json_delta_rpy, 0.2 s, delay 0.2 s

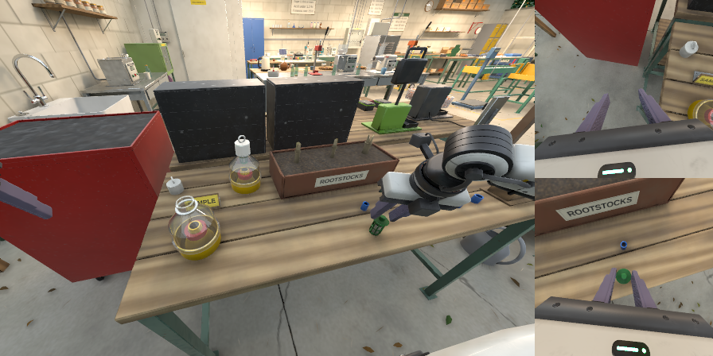R 357 -413 74, 33 -18 -93, -48 -88 0, 35. L 503 362 170, 37 10 -92, 26 -97 0, 68. Camera 152 -26 439, 75 -24 -61, -30 -95 0

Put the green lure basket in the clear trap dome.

{"right": {"grip": 0.08}}
